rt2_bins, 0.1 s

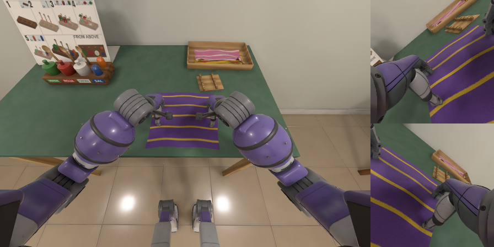R 451 -107 16, 4 0 -100, 100 -3 4, 73, tips 15 3 124, 21 91 126, 4 91 125, -13 91 122. L 457 107 16, 4 0 -100, -100 3 -4, 73, tips 15 -2 125, 21 -90 126, 4 -91 125, -13 -92 122. Base. Head 0 60. Camera 160 0 451, 50 0 -87, 0 -100 0

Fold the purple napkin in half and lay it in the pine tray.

0 128 128 128 128 128 128 61 128 128 128 128 128 128 128 128 128 128 128 128 128 128 128 128 128 128 60 128 128 128 128 128 128 128 128 128 128 128 128 128 128 128 128 128
